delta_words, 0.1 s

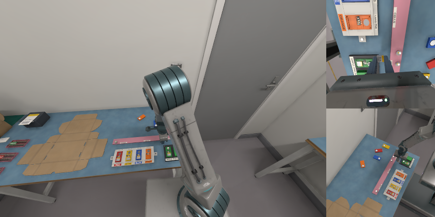R -5 672 398, 0 100 0, -18 0 98, 20. Base. Camera 733, 0 68 73, 100 0 0

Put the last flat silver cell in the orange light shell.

R left 45 near 44 cw 3 close 2 B500500500
